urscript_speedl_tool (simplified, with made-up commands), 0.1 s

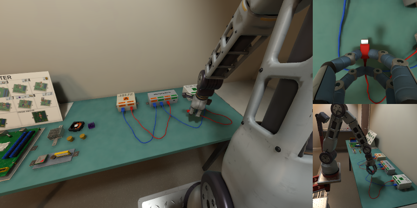R 221 443 454, 3 97 26, 35 -25 90, 10, tips 18 -12 145, 18 14 146, -18 5 142, -18 -4 142. Base. Head -13 40. Camera 514, 0 64 77, 100 0 0

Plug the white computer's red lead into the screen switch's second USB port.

speedl(in_tool([0.108, 0.031, 0.026, 0.01, 0.05, 1.34]), a=5)
rq_move(255)
set_thumb([0.000, 0.000, 0.000])
set_index([0.000, 0.000, 0.000])
set_middle([0.000, 0.000, 0.000])
set_ring([0.000, 0.000, 0.000])
set_base([0.000, 0.000, 0.00])
set_head([0.00, 0.00])
